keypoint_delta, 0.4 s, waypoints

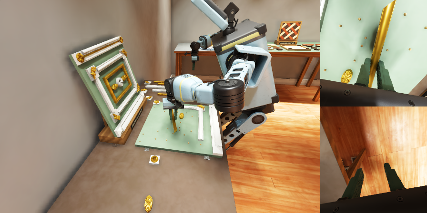R 305 525 1489, 0 100 0, 18 0 98, 44. L 51 539 711, 0 100 -1, -100 0 -4, 15. Base. Camera 623, -3 54 84, 100 5 0

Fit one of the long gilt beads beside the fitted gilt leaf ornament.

R500500500500499500500500500 L483522549508499508492499493 B500500500
